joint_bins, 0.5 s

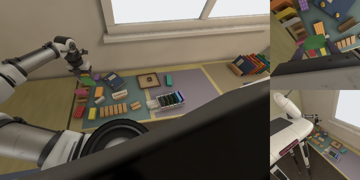R joints -66 108 97 104 -106 -80 -12, 720 121 178, -1 0 -100, -40 -92 0, 72. Torso joints 635. Base. Head -20 56. Camera 236 -25 649, 52 -19 -83, -35 -94 0

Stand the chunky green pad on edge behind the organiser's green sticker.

144 122 109 179 136 123 110 160 129 128 128 128 128 128
